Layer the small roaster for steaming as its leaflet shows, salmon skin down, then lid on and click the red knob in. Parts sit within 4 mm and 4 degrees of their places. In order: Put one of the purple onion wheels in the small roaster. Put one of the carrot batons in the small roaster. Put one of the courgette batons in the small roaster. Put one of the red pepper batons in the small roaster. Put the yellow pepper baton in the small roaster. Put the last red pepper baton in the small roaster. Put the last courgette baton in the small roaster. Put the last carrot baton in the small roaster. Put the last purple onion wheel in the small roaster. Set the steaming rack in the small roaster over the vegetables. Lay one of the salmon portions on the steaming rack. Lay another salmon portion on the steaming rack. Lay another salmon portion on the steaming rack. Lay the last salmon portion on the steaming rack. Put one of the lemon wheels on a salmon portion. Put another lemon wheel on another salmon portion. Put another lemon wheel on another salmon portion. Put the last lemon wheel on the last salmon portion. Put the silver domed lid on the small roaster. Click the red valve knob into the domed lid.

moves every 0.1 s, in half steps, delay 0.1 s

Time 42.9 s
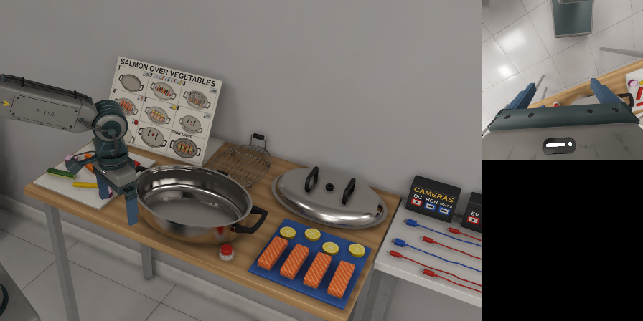C534 R439703491501600500432500574110e360618461

hold
B501500496
B505500487
B511500473
B516499458
B521499446
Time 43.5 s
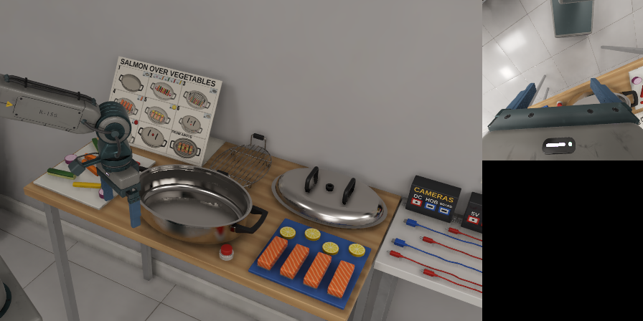C534 R442703488501600500436500577110e362618461

R501500497 B525499436
B528498430
B530498422
B532498419
B532498419
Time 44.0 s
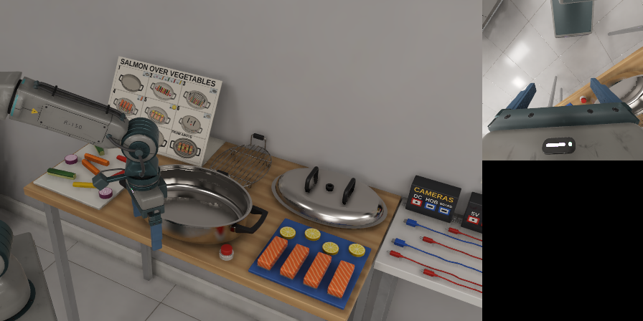C534 R460703471501600500456500590110e375618465

R502500499 B532497419
B530498423
B528498431
B524498442
B520499450
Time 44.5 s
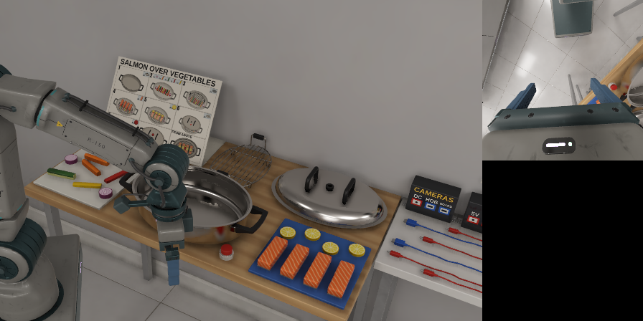C534 R474703448501600500481500598110e391618465

R498500501 B514499463
B509499477
hold
R501500502 B503499503
R501500502 B504500514
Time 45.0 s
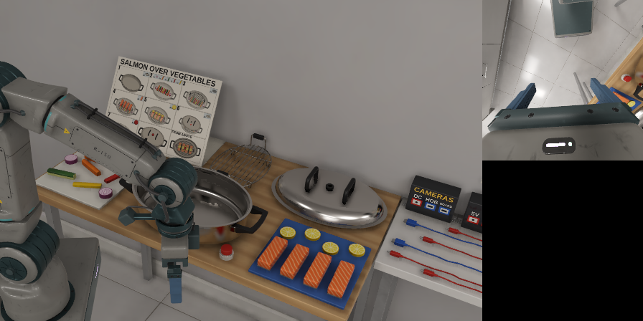C534 R478703440501600500491500600110e397618463

B508500524
R501500502 B512500535
B516500544
R501500502 B518500553
B521501561
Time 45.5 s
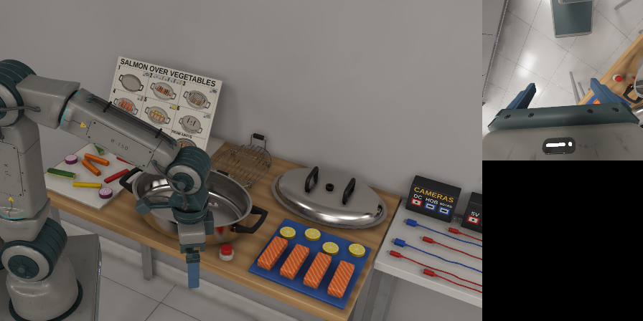C534 R485703451501600500481500598110e402618466

B524501569
R501500502 B526501576
B528502581
B529502587
B530503590
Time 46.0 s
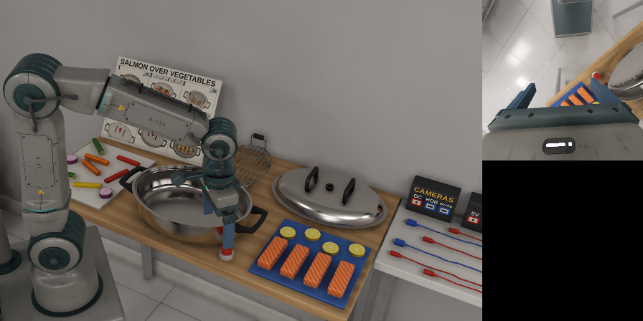C534 R497703480501600500457500590110e412618473

B531503591
B532503592
B532503590
B531503589
B529503585
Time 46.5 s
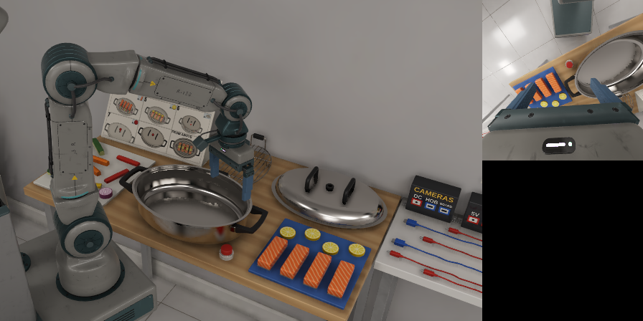C534 R502703520501600500432500573110e423618487

B528503580
B527502574
B525502567
B522502561
B519502554
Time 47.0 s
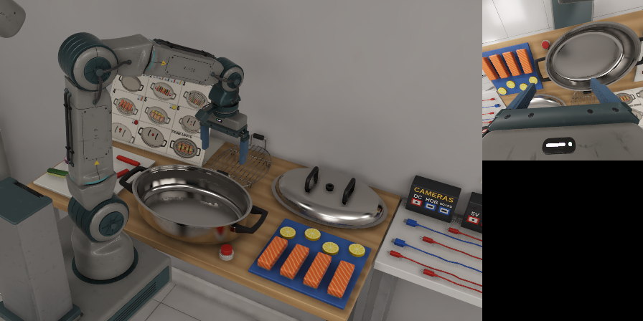C534 R496703554501600500415500552110e429618502

B516502544
R502500499 B512501534
B509501524
B506501515
R501500497
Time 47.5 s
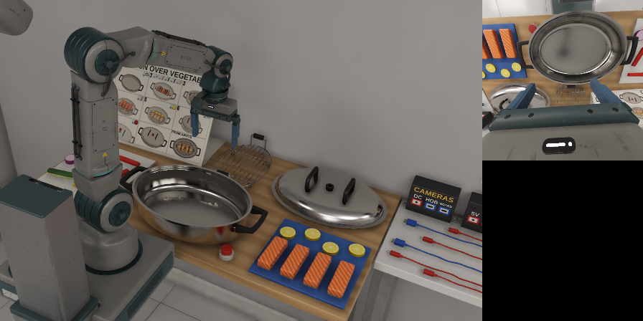C534 R490703570501600500409500541110e430618510

hold
hold
hold
hold
R482504504 B500500500
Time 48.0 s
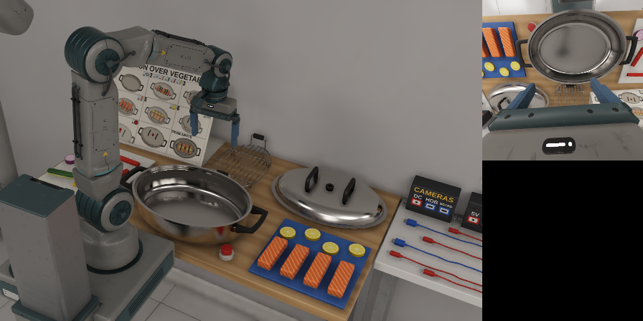C534 R490703570501600500408500540110e430618511

R459508508500500500492
R432514514500498500500
R414518519500496500493
R402522521
R397524521500498500493
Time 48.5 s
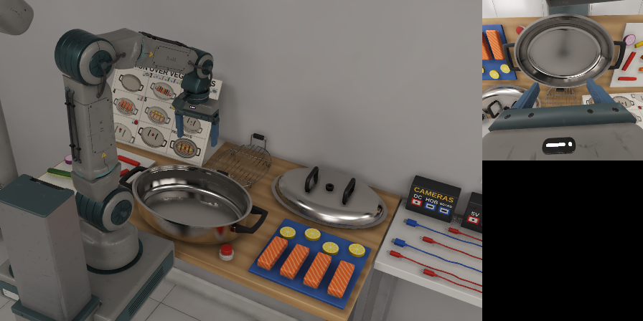C534 R475706573501600500408501539095e427617507

R395528521500496500500
R395530521501496502493
R398534522501496502500
R400536522501496502493
R399540520498496501500
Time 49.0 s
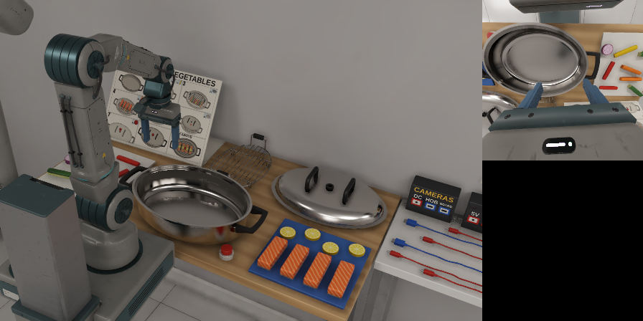C534 R449714578501600501407501536073e422618503

R402542521498496501492
R404548520
R406554521501496502493
R412562518
R416568519501496502497
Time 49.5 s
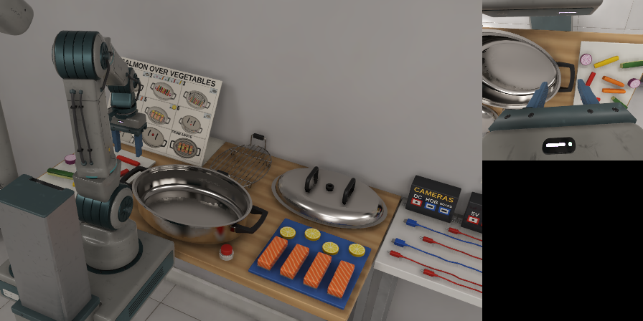C534 R424726583501600500406501533059e424618509

R423576515
R433582513501496502500
R450588510500496500500
R464590508500496500500
R478576506
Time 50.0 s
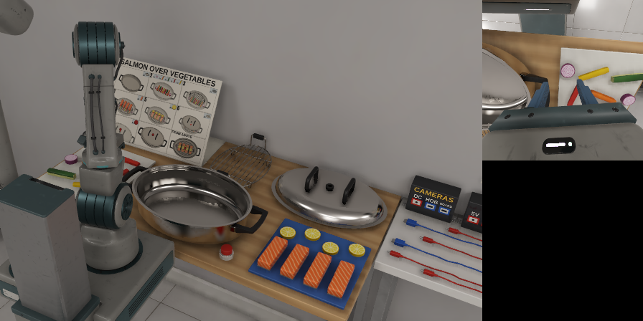C534 R407747586501600499405501530056e427620530

R490556502
R498530501
hold
hold
hold
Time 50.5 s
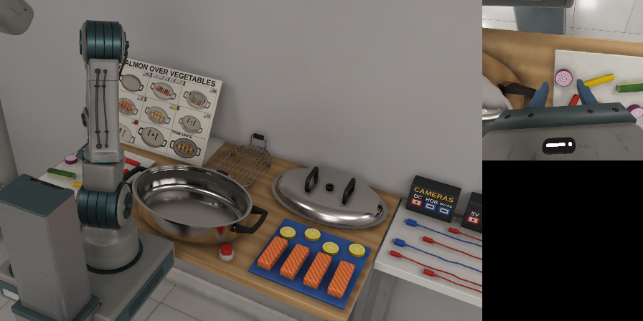C534 R405757586500600500404500529056e427625544

hold
R500512500500498500504
R498526501
R497538499
R498540501
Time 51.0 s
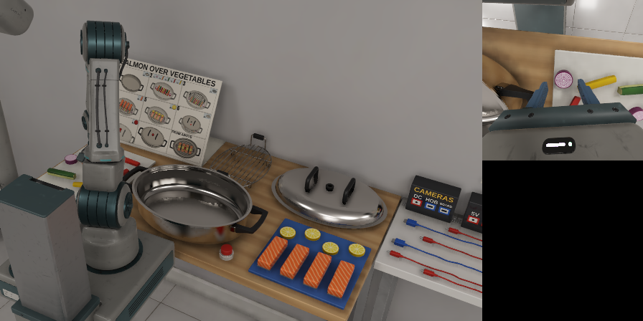C534 R405760587500600500404500529060e426626546

R499536498
R500528500
R500514500
hold
hold
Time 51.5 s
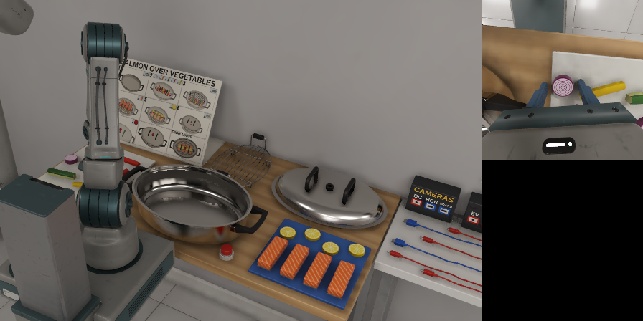C534 R405767586500600499404500529060e424629554

R500500500502500499476
hold
hold
hold
hold
hold
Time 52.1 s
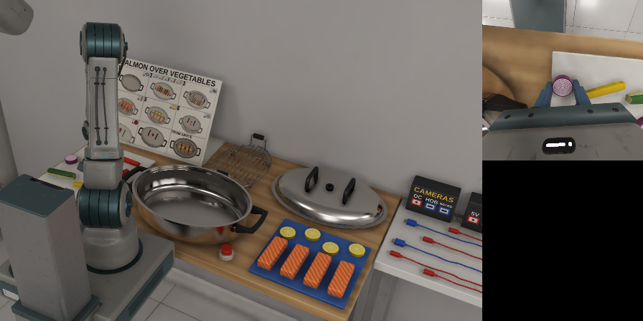C534 R405767586500600500404500529040e424629553

R500478500
R500452500
R502420499501498502500
R507402497499494503500
R531402490498482501500
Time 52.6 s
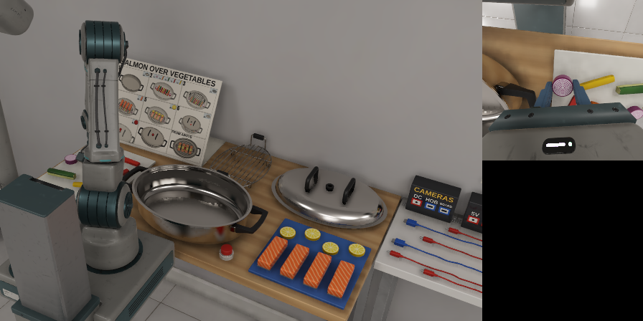C534 R405755586500600501404500528040e426625545

R559420480498468501500
R585452470500460500500
R600482463500458500500
R605498461500458500500
R607500460500458500500
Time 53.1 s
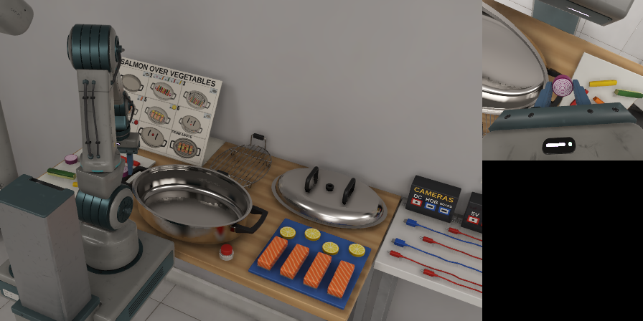C534 R423742580499600501400499499040e427619522

R605500461500458500500
R603500461499458498500
R604500463499458498500
R604500463499458498500
R605502461500458500500
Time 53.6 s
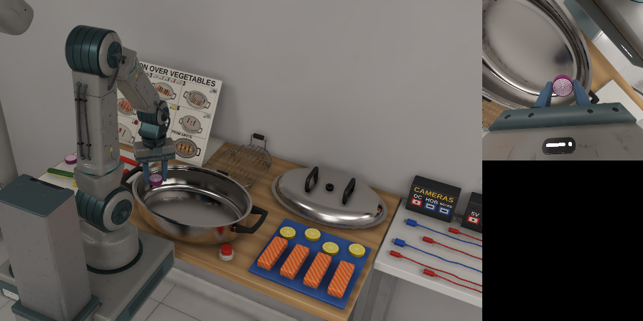C534 R450742571499600500407499463040e429618516

R603502461500458500500
R606502462501458497500
R606502462501458497500
R608504462499458498500
R608504462499458498500
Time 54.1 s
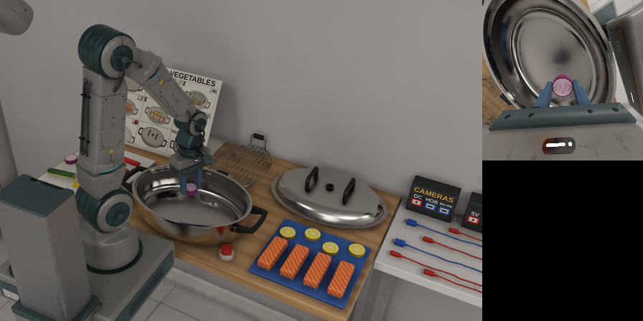C534 R476742562499600501427500432040e436618518

R608506462499460498500
R602506464500462500500
R583510471500468500500
R561510479499476498500
R532508488
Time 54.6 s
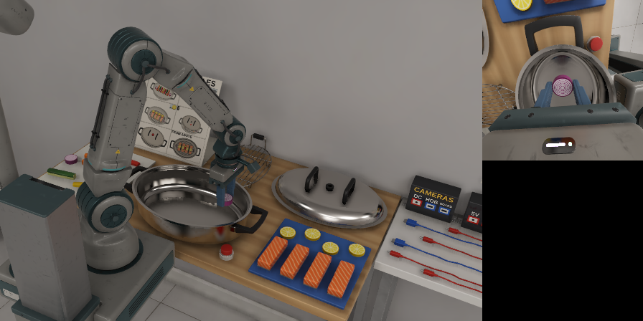C534 R501744554499600500451499413040e449621522

R511502495500496500500
hold
hold
hold
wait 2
R500520500501500497500
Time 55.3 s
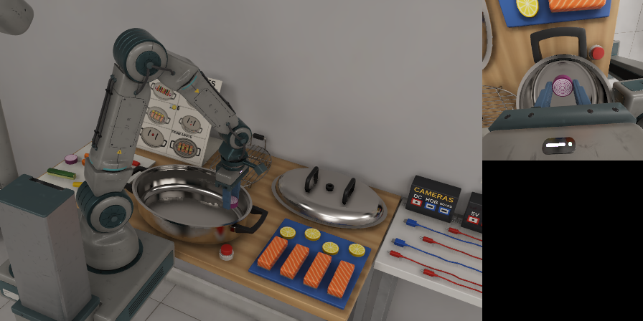C534 R503744553499600500454500411040e452622523

R498542501501498497500
R498570501
R499584503
R500580500
R500566500
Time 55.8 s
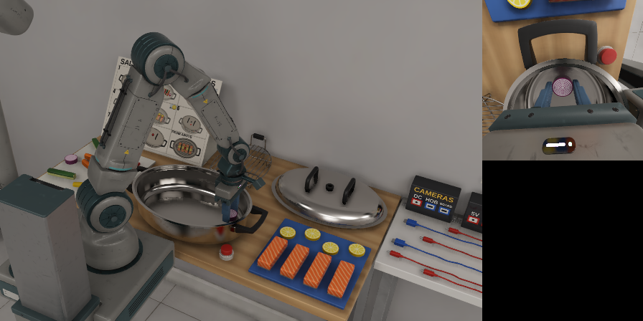C534 R503759553500600500455500411040e460626528

R499546498
R500532500500500500512
R500516500
hold
hold
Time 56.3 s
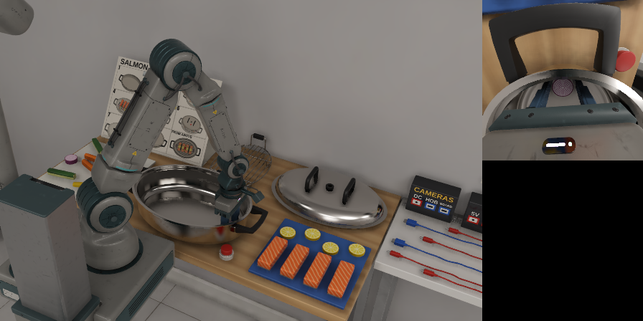C534 R503768553500600500455500411052e469631533

hold
hold
R500478500
R495452504500498500500
R479428516500490500500
R459422530500478500504
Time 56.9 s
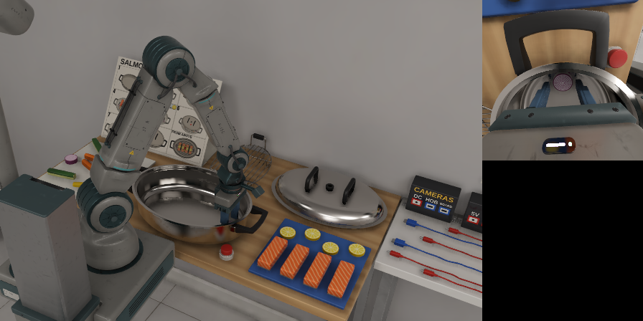C534 R503762553500600501456500410052e466629531

R438430546500470500500
R419444559500466500507
R409460566500464500500
R406470567500464500507
R405480570500464500500
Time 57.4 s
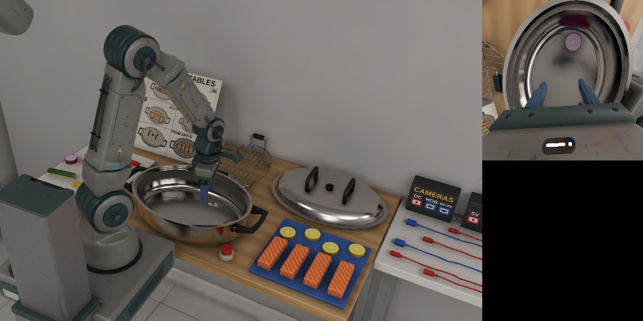C534 R484747566501600500482500402070e447621525

R405486570499464503507
R405490570499464503500
R405492570501464502507
R402494569500462500500
R403496571500462500506
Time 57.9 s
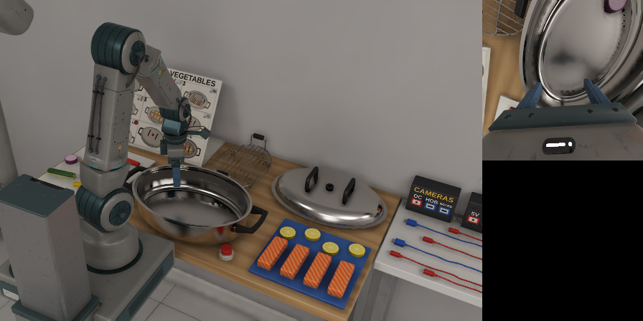C534 R459744584500600500514500401084e439620527

R405498570501462502500
R405500570501464502507
R405502570501464502500
R403504571500464500507
R403506571500462500500
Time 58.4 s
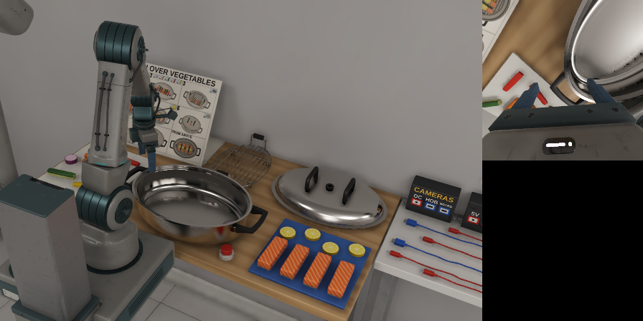C534 R434744601500600500546500411104e437623537

R403506571501462502506
R405508570501464502500
R405512570500464500500
R404516568502464499500
R404520568503464501500
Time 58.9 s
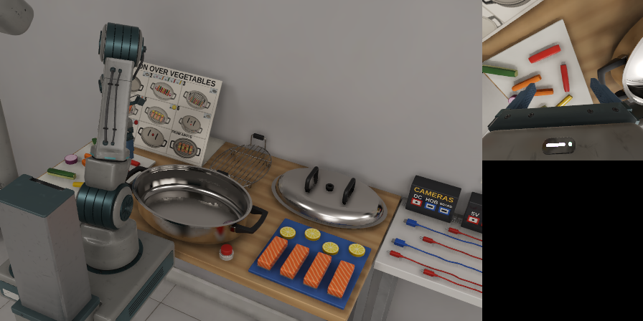C534 R409746618501600499572499430110e435630554

R409528566501466502500
R418536562500468500500
R439542545500474500500
R463540526503482501500
R484526509
